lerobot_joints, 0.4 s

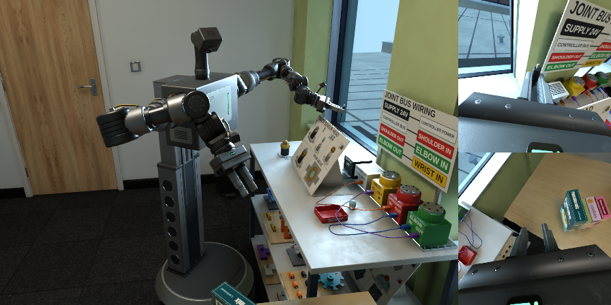R joints 127 77 -108 118 -76 -19 -40, 533 -524 1134, 67 -16 -73, -23 -97 0, 29. L joints 126 76 -134 132 -24 -57 -58, 570 448 1123, 93 17 -31, 18 -98 0, 12. Torso joints 748. Base. Camera 916 -1303 1601, -46 81 -38, 87 49 -2
{"right_j1.pos": 127.3, "right_j2.pos": 77.2, "right_j3.pos": -108.0, "right_j4.pos": 117.8, "right_j5.pos": -75.9, "right_j6.pos": -18.7, "right_j7.pos": -39.8, "right_grip.pos": 26, "left_j1.pos": 126.0, "left_j2.pos": 76.0, "left_j3.pos": -133.9, "left_j4.pos": 131.6, "left_j5.pos": -24.4, "left_j6.pos": -57.4, "left_j7.pos": -58.1, "left_grip.pos": 11, "t1.pos": 747.5, "forward.pos": 0.0, "left.pos": 0.0, "turn_left.pos": 0.0}

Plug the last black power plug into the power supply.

{"right_j1.pos": 127.2, "right_j2.pos": 77.0, "right_j3.pos": -107.9, "right_j4.pos": 117.7, "right_j5.pos": -75.6, "right_j6.pos": -18.5, "right_j7.pos": -40.2, "right_grip.pos": 26, "left_j1.pos": 126.1, "left_j2.pos": 76.1, "left_j3.pos": -133.9, "left_j4.pos": 131.8, "left_j5.pos": -25.0, "left_j6.pos": -57.8, "left_j7.pos": -57.5, "left_grip.pos": 0, "t1.pos": 747.5, "forward.pos": 0.0, "left.pos": 0.0, "turn_left.pos": 0.0}
